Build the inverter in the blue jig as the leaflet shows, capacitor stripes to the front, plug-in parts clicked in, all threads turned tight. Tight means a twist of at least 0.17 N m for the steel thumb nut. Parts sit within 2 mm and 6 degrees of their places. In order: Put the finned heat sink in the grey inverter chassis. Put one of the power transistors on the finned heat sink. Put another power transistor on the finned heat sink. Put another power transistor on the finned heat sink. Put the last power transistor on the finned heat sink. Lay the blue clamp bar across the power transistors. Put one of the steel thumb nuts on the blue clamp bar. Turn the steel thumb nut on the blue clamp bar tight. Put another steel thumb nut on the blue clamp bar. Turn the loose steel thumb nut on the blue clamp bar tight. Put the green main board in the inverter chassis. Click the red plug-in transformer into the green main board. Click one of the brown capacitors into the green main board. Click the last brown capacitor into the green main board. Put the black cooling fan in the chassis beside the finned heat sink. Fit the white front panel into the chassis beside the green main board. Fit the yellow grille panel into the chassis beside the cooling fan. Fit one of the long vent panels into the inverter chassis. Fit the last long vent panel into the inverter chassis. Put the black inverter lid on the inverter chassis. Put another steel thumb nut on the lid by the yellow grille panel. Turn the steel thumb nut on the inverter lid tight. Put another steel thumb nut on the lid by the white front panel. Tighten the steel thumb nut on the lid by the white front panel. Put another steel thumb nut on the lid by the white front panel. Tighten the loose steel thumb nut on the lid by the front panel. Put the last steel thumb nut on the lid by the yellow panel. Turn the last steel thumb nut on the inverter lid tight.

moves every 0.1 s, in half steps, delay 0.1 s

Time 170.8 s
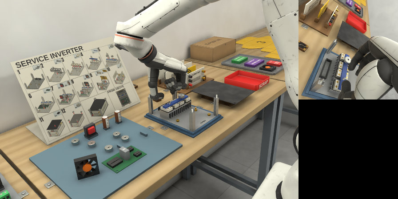C525 R509610481503600502582496556016t524540655i524593657m509562605r486557594l470556584e559507398

R409510428497492503500
R411510430497492503500
R411510430497492503500
R409510428499492502500
R409512428499492502500
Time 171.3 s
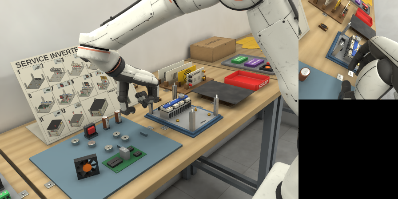C525 R484613462502600501578497562016t524540655i524593657m509562605r486557594l470556584e548511394

R411514430497492503500
R412514432497492503500
R414514433497492503500
R425512441497494503500
R441510453499494502500
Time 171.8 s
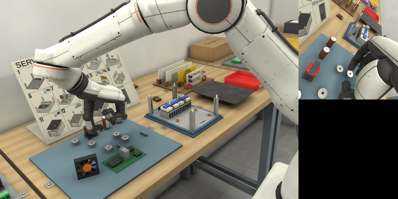C525 R460617443502600501574498567016t524540655i524593657m509562605r486557594l470556584e533520389

R457510467
R474508481
R487504491497498503500
hold
hold
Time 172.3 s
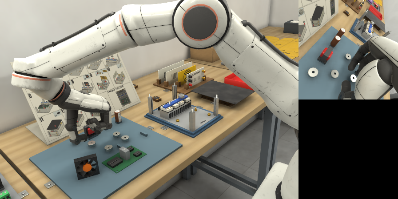C525 R450619436501600500572499569016t524540655i524593657m509562605r486557594l470556584e526526387

R502498501501500502500
hold
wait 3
R503498503
hold
hold
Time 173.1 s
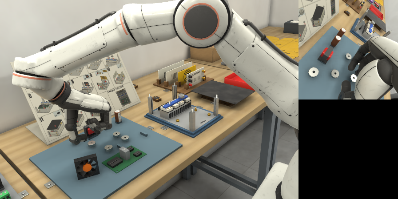C525 R450619436501600500572500569016t524540655i524593657m509562605r486557594l470556584e527525387

R504498501
hold
Rt500499500i500501500
R497512511t500498500i500502500
R491534526
R491546527
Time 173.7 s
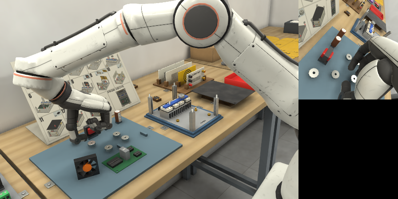C525 R450620437500600500572500569017t524539655i524594657m509562605r486557594l470556584e526526387

R495542520t500499499
R498530509
R501522502
R502510499
hold
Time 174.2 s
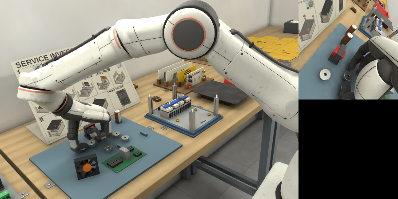C525 R448631442501600500572499569019t524538654i524595657m509562605r486557594l470556584e522532390

hold
Rt501504500i500496500
Rt500505500i500495500
hold
Rt500503500i500496500
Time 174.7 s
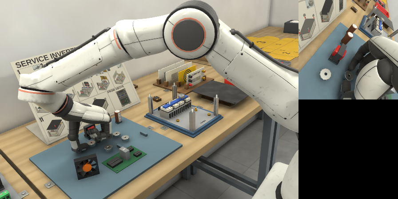C525 R448631442501600500572499569014t524542654i524591656m509562605r486557594l470556584e522532390

Ri500496500
Ri500496500
Rt500502501i500496501
Rt500503501i500496501
Rt500504500i500501500
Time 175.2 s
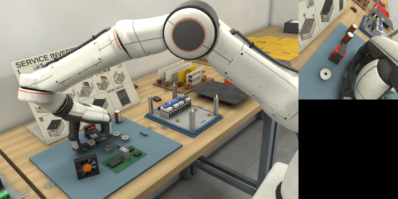C525 R448631442501600500572499569009t524544655i525587656m509562605r486557594l470556584e522532390

Rt500501499i500499499r500500499
Rt501504497i501496497m500500496r500501496l500501497
Rt501505497i501492497r500500496l501500496
R507494504500496500500m500500495r500500496l501501496
R520476513500484500500t500506498i501493498m500500495r500500496l501501496
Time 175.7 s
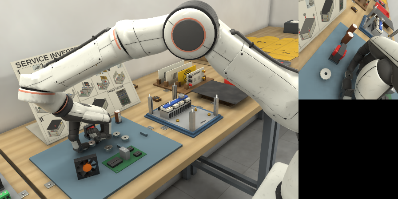C525 R448631442501600500572499570007t525546654i525585656m509562602r486557590l470556581e522532390

R538460524500470500500r500500496
R558456535500454500500t501507498m500500496r500501496l500501497
R571460544500442500500m500500496r500501496l500501497
R576464547500436500500
R578466548500434500500m500500496r499501496l500501497
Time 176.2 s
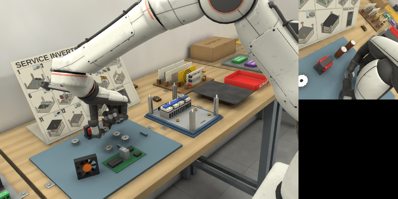C525 R462622451501600499538500592007t524546654i525585656m509562595r486558584l470558576e539515388

R578468548501434502500m500500496l500501497
R578468548502436501500
R578472546502436501500m500501497r500502498l500501498
R575474545500438500500
R559480537500452500500
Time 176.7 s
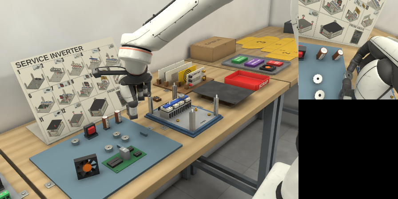C525 R482615463501600499476501597007t525546654i525585656m509563590r486559580l469560573e569501384

R541484528502466501500i501493497m500501499r499502499
R536488523502472501500
R535488521500474500500
R533488522500474500500
R533492520500474500500
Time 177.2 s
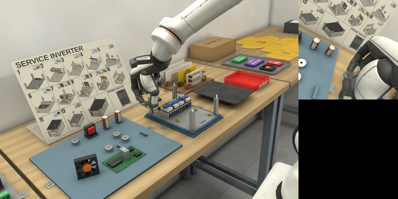C525 R493611470501600499446501584008t525546654i525585656m509564589r485561579l469560572e580499381

R530494518500476500500
R528494519500476500500
R528492519500476500500
R530492518500476500500
R532496518500474500500
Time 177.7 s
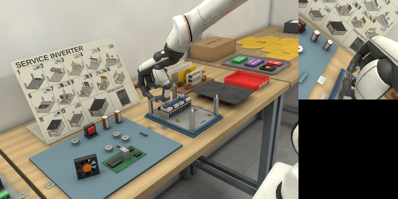C525 R501610476501600499428501569008t525546654i525585656m509564589r485561579l469560572e582499382

R535498521498470501500
R536498523498468501500
R536498523501468502500
R533506522501470502500
R533518520500472500500
